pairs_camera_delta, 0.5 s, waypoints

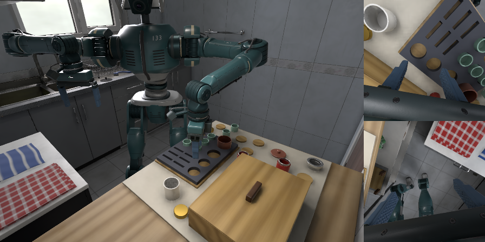R -374 -67 740, 2 88 48, -100 -1 5, 110. L 54 95 681, 2 87 49, 21 -48 85, 64. Base. Camera 534, -3 -88 -48

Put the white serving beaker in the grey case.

R: position x=+0 y=+0 z=+0 rotation rx=+0.0 ry=+0.0 rz=+0.0 | L: position x=-87 y=+79 z=-70 rotation rx=-0.3 ry=-0.4 rz=+0.1 | base forward=+0 left=+0 turn_left=+0.0
